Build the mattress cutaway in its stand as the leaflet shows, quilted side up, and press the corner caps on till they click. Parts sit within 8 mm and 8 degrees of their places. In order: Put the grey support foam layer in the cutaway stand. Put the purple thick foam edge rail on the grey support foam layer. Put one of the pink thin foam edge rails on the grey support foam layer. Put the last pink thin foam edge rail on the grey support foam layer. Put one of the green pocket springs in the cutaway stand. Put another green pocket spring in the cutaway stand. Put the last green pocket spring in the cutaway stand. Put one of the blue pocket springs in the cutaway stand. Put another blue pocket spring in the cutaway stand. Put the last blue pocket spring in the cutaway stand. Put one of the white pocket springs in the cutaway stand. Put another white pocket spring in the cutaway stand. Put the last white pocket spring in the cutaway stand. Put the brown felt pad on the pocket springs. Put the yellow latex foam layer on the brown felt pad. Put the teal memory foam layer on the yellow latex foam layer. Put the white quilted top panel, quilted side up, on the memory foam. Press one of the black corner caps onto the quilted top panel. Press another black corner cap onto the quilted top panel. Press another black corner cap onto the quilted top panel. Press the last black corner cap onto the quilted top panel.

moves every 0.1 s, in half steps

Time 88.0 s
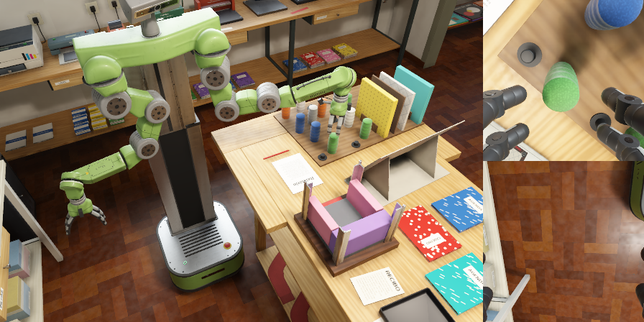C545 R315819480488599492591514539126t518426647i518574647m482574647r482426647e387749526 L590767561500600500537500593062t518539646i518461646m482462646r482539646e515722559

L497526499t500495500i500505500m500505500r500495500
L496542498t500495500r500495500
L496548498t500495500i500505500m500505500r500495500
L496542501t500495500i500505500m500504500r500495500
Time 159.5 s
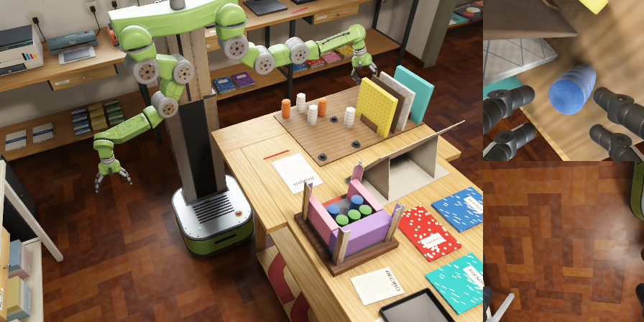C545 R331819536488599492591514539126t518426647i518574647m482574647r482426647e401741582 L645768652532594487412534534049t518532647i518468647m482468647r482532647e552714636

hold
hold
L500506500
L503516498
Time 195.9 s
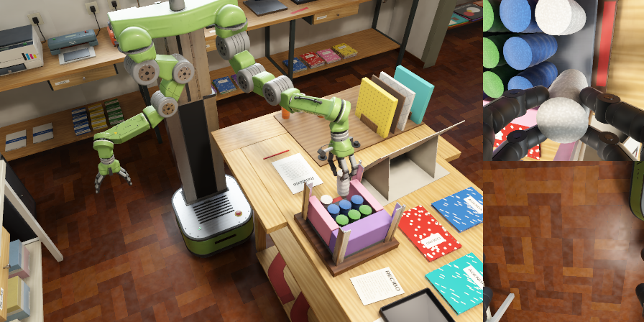C545 R331819536488599492591514539126t518426647i518574647m482574647r482426647e401740582 L579755477516596475463529588024t519521646i518480646m482480646r482521646e525710553

L500578500503498501500i502512496m502510497r502486495
L505560497503500501500i502512496m502511497r502486495
L510542493i502512496m502511497r502486495
L517528489i502512496m502511496r502486495
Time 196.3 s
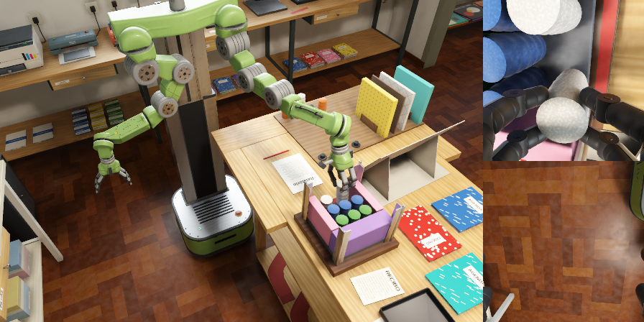C545 R331819536488599492591514539126t518426647i518574647m482574647r482426647e401740582 L581767475515596477462527589024t519521646i518480646m482480646r482521646e526714552

L517516489i502512496m502511496r502486495
L513510491i502512496m502511496r502486495
L507504495i502512497m502510497r502486496
L502500499i502512497m502510497r502486496
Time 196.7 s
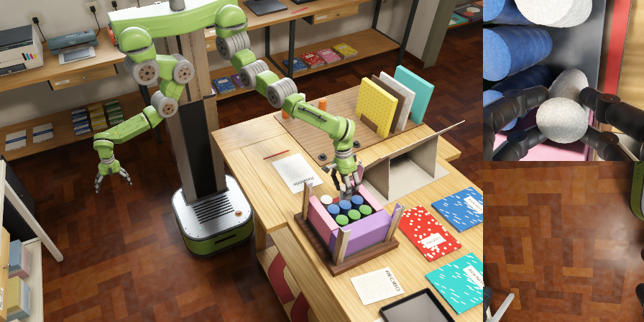C545 R331819536488599492591514539126t518426647i518574647m482574647r482426647e401740582 L583769473515596477462527589025t519521646i518480646m482480646r482521646e528711550

Lt499493497i502512496m502510496r502486495
Li502512496m502511497r502486496
Li502512496m502511497r502486496
Re501510502 Lt500496499i501506498m501506498r501493498e500498500
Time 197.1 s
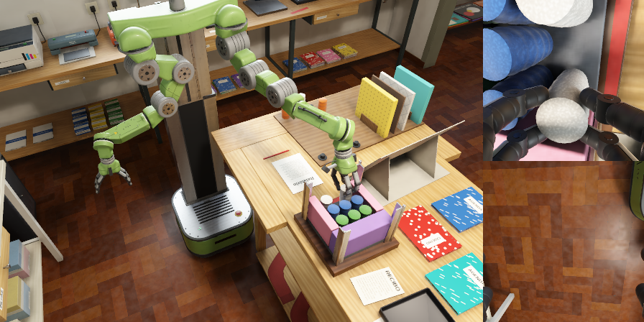C545 R331819536488599492591514539126t518426647i518574647m482574647r482426647e401740582 L583769473515596477462527589025t518521645i518480646m482479646r482521647e528711550

Lt501500500i500500501m500500499r500499500
Lt500501500i500499500m500499500r500501500
Lt500502500i500499500m500499500r500502500
Lt500502500i500498500m500498500r500502500
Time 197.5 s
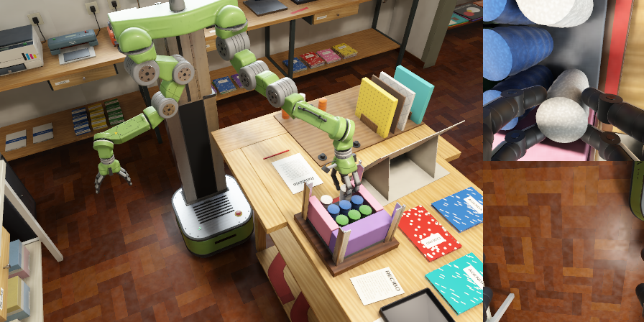C545 R331819536488599492591514539126t518426647i518574647m482574647r482426647e402741582 L583769473515596477462527588029t518523646i518478647m482478646r482523647e528710550

Lt500503500i500498500m500497500r500503500
Lt500505501i500493500m500495500r500507500
Lr500505500
Li500496500
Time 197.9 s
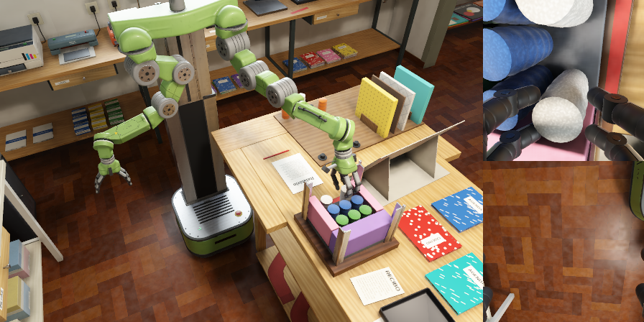C545 R331819536488599492591514539126t518426647i518574647m482574647r482426647e402741582 L583769473515596477462527588040t518527647i518472647m482473646r482528647e528711550

Lm500498500
Lt500501500
hold
hold
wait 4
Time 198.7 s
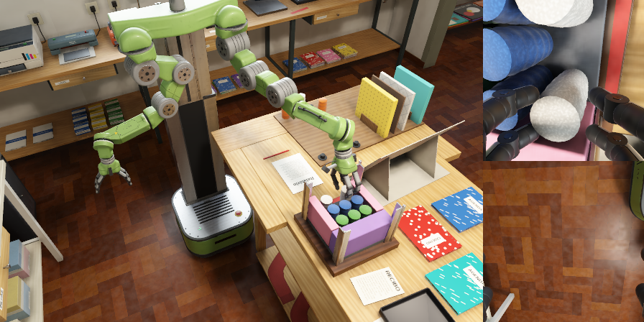C545 R331819536488599492591514539126t518426647i518574647m482574647r482426647e402741582 L583769473515596477462527588041t519528647i518471647m482471646r482528647e528710550

Re497490499 L496484505t500506500i500495500m500495500r500505500e500486500
L496472508t500511500i500489500m500489500r500511500
L492464510t500510500
L490470517499502498500
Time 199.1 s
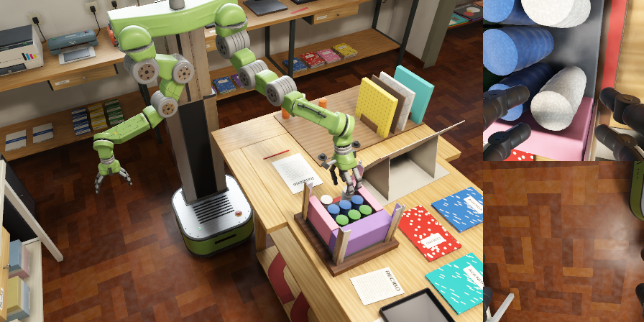C545 R331819536488599492591514539126t518426647i518574647m482574647r482426647e401740582 L582764474515596477462528588061t519539647i518462647m482462646r482538647e527709551

L481474532499504498500
L471486554501506497500
L462496579501506497500
L463500598501506497500
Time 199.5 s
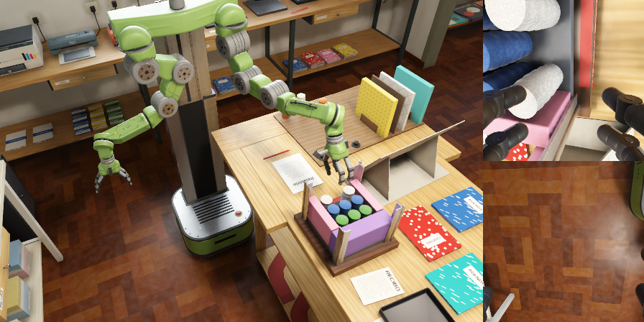C545 R331819536488599492591514539126t518426647i518574647m482574647r482426647e401740582 L577762486517595475467529590063t519540647i518461647m482461646r482539647e522719560

L471504610502504499500
L480506613504502499500
Re500498500 L489508614504502499500e475544570
L496508614e475538570
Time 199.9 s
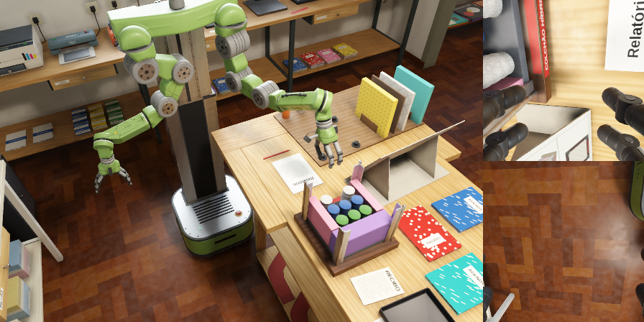C545 R331819536488599492591514539126t518426647i518574647m482574647r482426647e401740582 L573763509518595475469530590063t519540647i518461647m482461646r482539647e514730576

L500508614e476530567
L501506615504500502500e478524564
L501506615
L503506614504500499500
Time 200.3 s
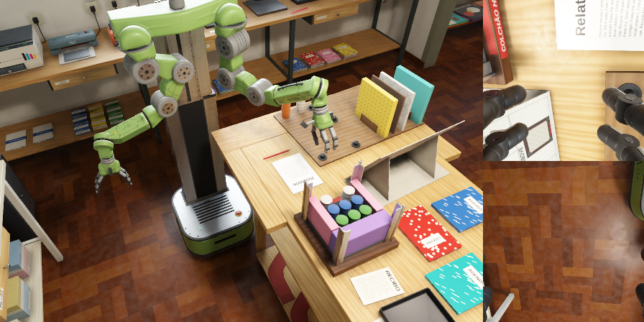C545 R331819536488599492591514539126t518426647i518574647m482574647r482426647e401739582 L573764532518595476469529591063t519540647i518461647m482461646r482539647e508736590

L503506614
L503506614
L501506615
L501506615503498501500
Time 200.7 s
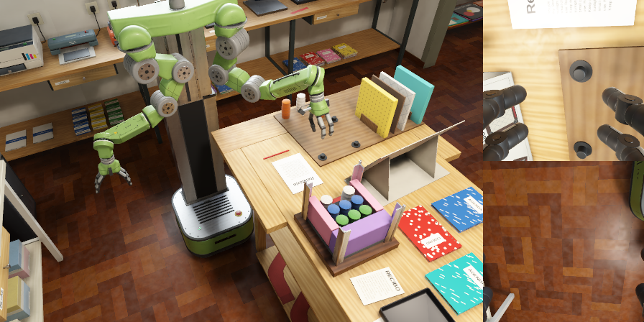C545 R331819536488599492591514539126t518426647i518574647m482574647r482426647e401739582 L573765555519595477470528591063t519540647i518461647m482461646r482539647e502739601

L501506615
L499504615504498499500
Re500498500 L496504614e473512531
L493504614
